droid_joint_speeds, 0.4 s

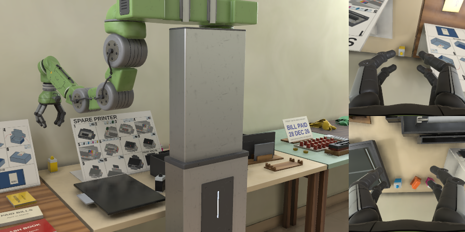R joints 29 -10 83 40 120 148 2, 468 -407 218, 0 0 -100, 0 100 0, 99, tips 19 -58 146, 18 58 146, -18 57 147, -18 -57 146. L joints 12 22 45 52 67 -156 -29, 602 313 248, 6 2 -100, -11 99 1, 48, tips 18 32 146, 18 -32 147, -18 -32 146, -18 32 146. Torso joints 761. Base. Camera -1062 780 567, 81 -55 -17, -56 -83 0

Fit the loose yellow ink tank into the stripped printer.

[0.00, -0.01, 0.01, 0.01, 0.00, 0.00, 0.00, 0.21, 0.000, 0.000, 0.000, 0.000, 0.000, 0.000, 0.000, 0.000, 0.000, 0.000, 0.000, 0.000, -0.10, 0.69, -1.05, -0.13, -0.77, 1.09, -0.85, 0.62, 0.000, 0.000, 0.000, 0.000, 0.000, 0.000, 0.000, 0.000, 0.000, 0.000, 0.000, 0.000, 0.000, 0.000, 0.000, 0.000]
